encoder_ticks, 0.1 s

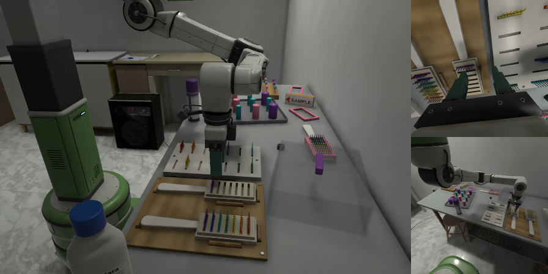R joints 1 68 88 94 -68 -94 -95, 616 -373 923, 0 0 -100, 0 100 0, 54. Torso joints 476. Base. Camera 689 -987 1314, -15 88 -45, 99 15 -3
2065,2821,3046,3123,1271,982,971,54,476,0,0,2048

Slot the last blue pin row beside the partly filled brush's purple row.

1972,2817,3073,3204,1271,975,979,54,475,0,0,2048
